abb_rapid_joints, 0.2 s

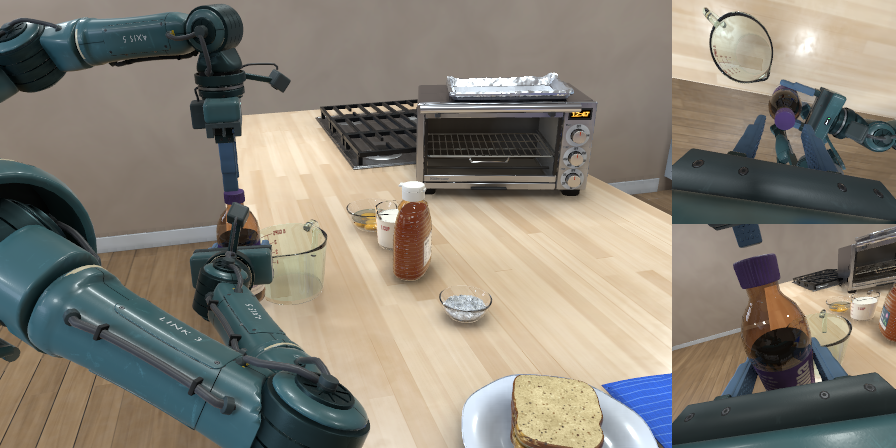R joints 22 71 -49 138 -11 -24 -108, 430 -141 144, 78 60 -18, 61 -79 1, 66. L joints 118 -15 -96 57 -61 95 -156, 422 -146 268, 0 1 -100, -74 -68 -1, 50. Torso joints 448. Camera -154 -740 527, 75 53 -39, 56 -83 -4
T_ROB_R: MoveAbsJ [21.7,70.8,-48.5,138.3,-10.7,-24.2,-107.8], vmax, fine, tool0;
T_ROB_R: g_MoveTo 66.0;
T_ROB_L: MoveAbsJ [117.9,-14.9,-95.7,57.0,-60.7,94.6,-155.9], vmax, fine, tool0;
T_ROB_L: g_MoveTo 50.4;
Set_torso [448.2];

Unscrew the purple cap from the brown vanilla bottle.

T_ROB_R: MoveAbsJ [21.7,70.8,-48.5,138.4,-10.8,-24.3,-107.8], vmax, fine, tool0;
T_ROB_R: g_MoveTo 56.4;
T_ROB_L: MoveAbsJ [116.5,-14.4,-96.5,59.1,-61.6,92.8,-154.9], vmax, fine, tool0;
